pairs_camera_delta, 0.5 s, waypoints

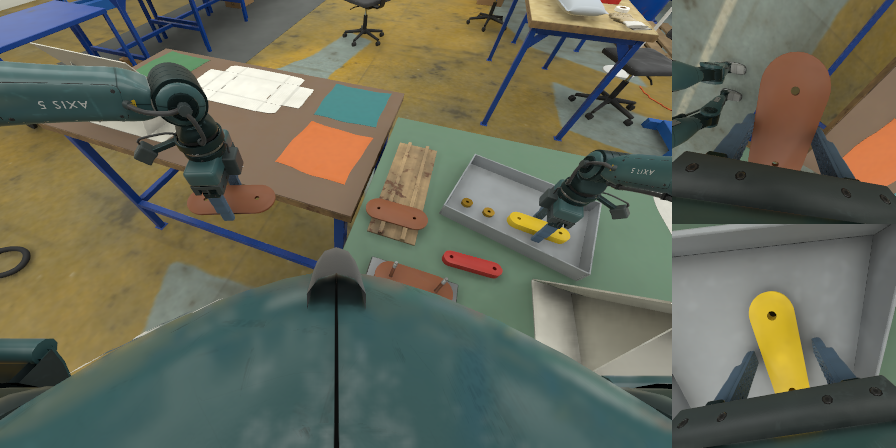R 540 7 680, 0 58 81, -47 72 -51, 71. L -207 -50 507, 0 57 82, -4 -82 57, 71. Base. Head 0 55. Camera 1420, 0 -57 -82

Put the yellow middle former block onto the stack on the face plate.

R: position x=+0 y=+0 z=+0 grip=-64 | L: position x=+0 y=+0 z=+0 grip=-10 | base forward=+0 left=+0 turn_left=+0.0 | head pan=+0.0 tilt=-0.1
